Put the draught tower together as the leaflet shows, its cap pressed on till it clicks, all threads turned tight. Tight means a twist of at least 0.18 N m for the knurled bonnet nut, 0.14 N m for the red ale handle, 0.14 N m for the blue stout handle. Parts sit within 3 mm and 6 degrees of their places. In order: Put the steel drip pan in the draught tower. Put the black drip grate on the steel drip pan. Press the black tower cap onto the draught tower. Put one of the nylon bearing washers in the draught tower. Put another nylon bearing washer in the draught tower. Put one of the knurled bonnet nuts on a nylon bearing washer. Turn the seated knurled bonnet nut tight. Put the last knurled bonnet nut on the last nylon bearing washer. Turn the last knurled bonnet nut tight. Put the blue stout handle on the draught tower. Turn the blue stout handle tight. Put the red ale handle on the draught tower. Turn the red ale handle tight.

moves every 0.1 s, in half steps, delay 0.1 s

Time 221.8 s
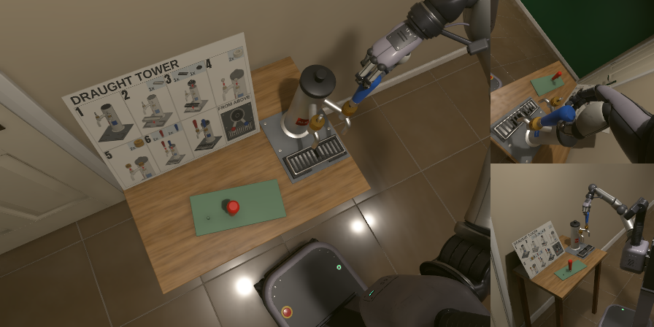C571 R572629341501600500409500458025t513520604i520557605m506558605r492534551e637624313

R499500498501640502500
R499500498501644502500r500501498
R499498498501646502500e538470461
R498498496501646502500
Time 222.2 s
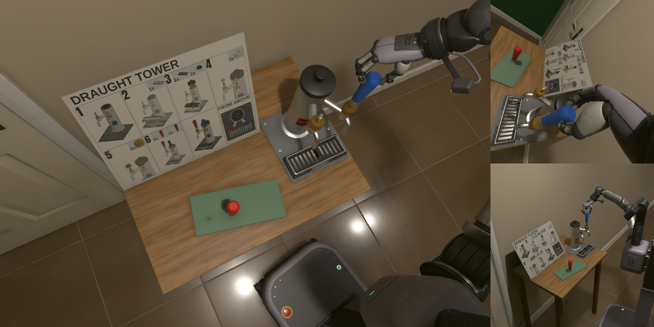C571 R572629341501600499406501535025t512520604i520557605m506558605r492534549e651622308

R499498498503646501500m499492497r500501499
R499500498503646501500e459434461
R499498498503648501500
R499500498502648499500t503516496r500501499
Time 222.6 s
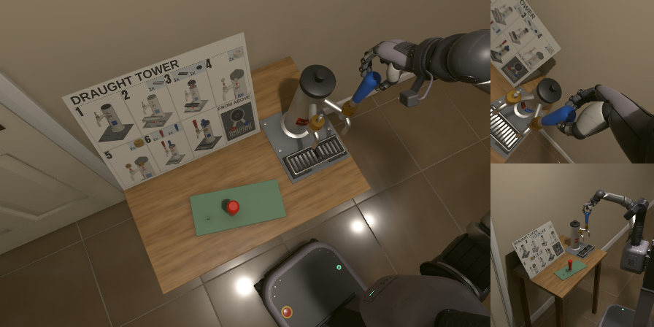C571 R572629341500600499462501592025t511520604i520557605m505558605r492535548e650614301

R499498498502640499500t503512497i499494499m500494498e398444466
R498498496502596499500t501504500i500498500m500498500
R498498496502538499500t499499500i500501500m500501500r500499501
R501500497502466499500t500498500i500502500m500502500r500499501
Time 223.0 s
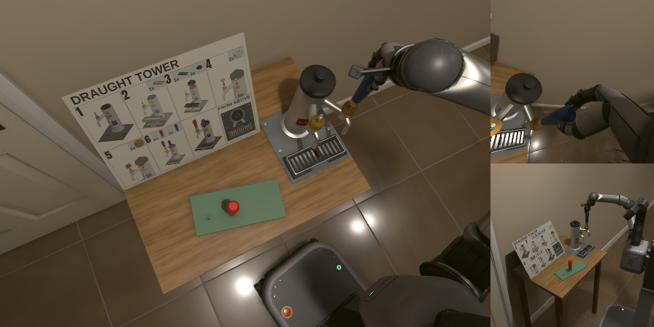C571 R572629341500600500530500595027t511520604i520558605m505559605r492536547e636604296

R501500497500412500500t500497500i500503500m500503500e569534522
R501500497500378500500t500497500i500503500m500503500
R501498497500366500500t500497500
R499498498500362500500m500502500r500499502e569570540
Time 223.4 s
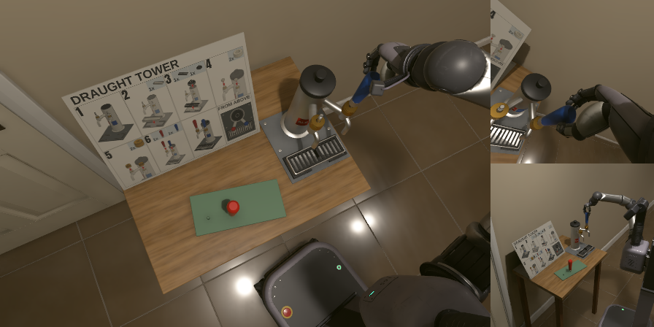C571 R572629340500600499484501599033t511517604i520561605m505562605r492535548e643608298

R498498496500360500500i500502500r500499504
R497498499501360502500t501499500r500499505
R500498500501360502500r500499505
R500498500501360502500e478540539
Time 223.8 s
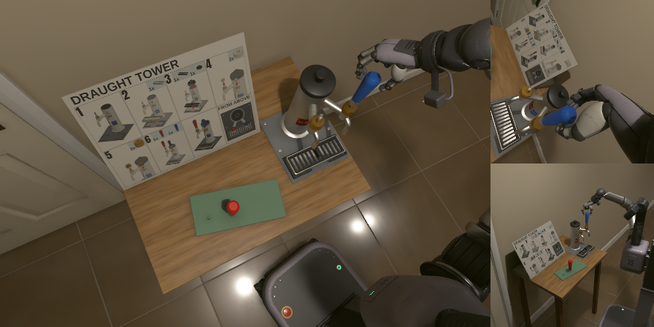C571 R572629340501600499418501558036t512515604i520563605m505564605r492534552e652618304

R500498500501360502500r500500502
R497498499501360502500
R497500499501366502500t500504500i500496500m500496500r500500501
R496500497501398502500t500505500m500495500
